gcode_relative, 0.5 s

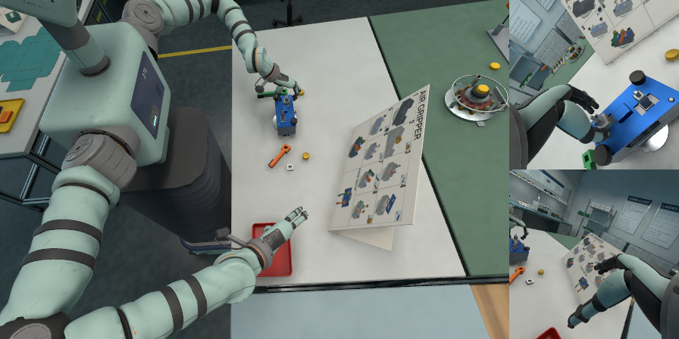R 387 -307 1086, 14 50 -85, 88 32 34, 81, tips 13 -10 103, 18 89 104, 3 90 105. L 446 196 963, 0 -1 -100, -100 0 0, 39, tips 12 -13 104, 17 -65 106, 3 -65 105. Base. Camera 381 -484 1714, -8 46 -88, 99 -4 -12

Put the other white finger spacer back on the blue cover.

T1 G91 G1 X-0.4 Y0.3 Z0.2
T2 G91 G1 X-2.5 Y-57.8 Z43.7 A0.0 B0.0 C0.0 S38.9
